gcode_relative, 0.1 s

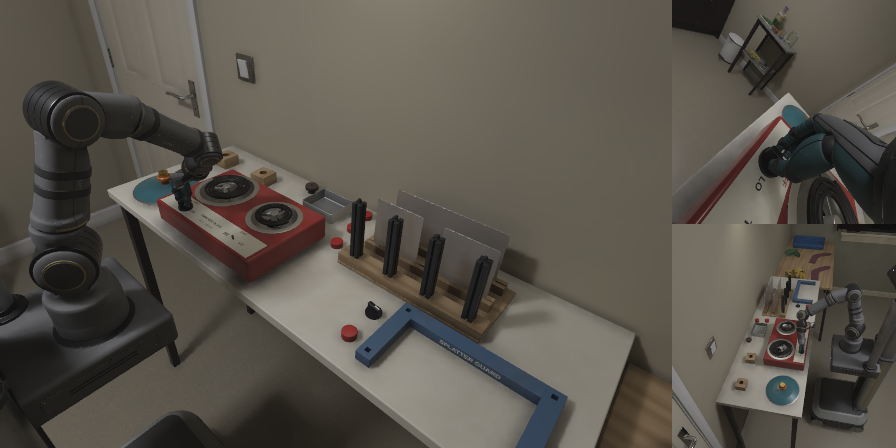R 375 162 974, -1 7 -100, -5 100 7, 6, tips 13 30 104, 18 49 105, 4 48 105. Base. Camera -57 -743 1543, 62 54 -56, 67 -74 2

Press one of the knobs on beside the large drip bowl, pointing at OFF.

G91 G1 X-0.1 Y0.3 Z1.6 A0.2 B-0.1 C0.0 S0.0
